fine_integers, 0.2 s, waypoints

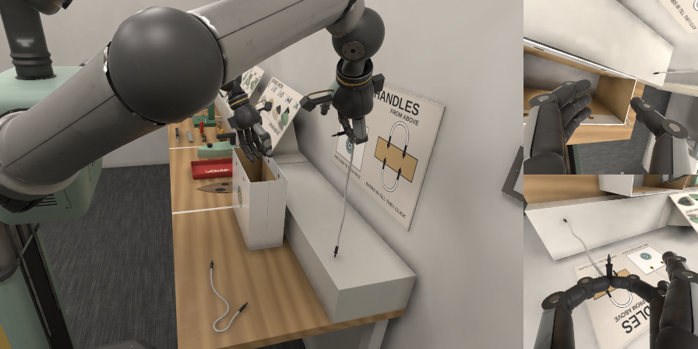R 660 -177 437, 33 45 -83, -5 89 46, 0, tips 0 -10 129, 23 78 145, 0 6 131, -23 77 145. L 555 88 286, 37 -36 -86, 17 -88 44, 56, tips 0 38 145, 23 -36 147, 0 -36 147, -23 -36 147. Base. Camera 299 -759 659, 26 86 -45, 96 -27 4
66036,-17717,43686,410,27226,6747,0,0,-996,12926,2303,7773,14523,0,616,13120,-2303,7742,14519,55480,8783,28574,26552,3536,4539,5574,0,3758,14521,2303,-3587,14664,0,-3586,14664,-2303,-3586,14664,0,0,0

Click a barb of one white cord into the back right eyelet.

66128,-15690,41614,364,27331,7461,9,0,-23,12335,2303,7696,14546,0,-886,12116,-2303,7758,14550,55825,8751,26289,26913,2798,4889,5638,0,3735,14523,2303,-3567,14689,0,-3567,14689,-2303,-3567,14689,1,4,1
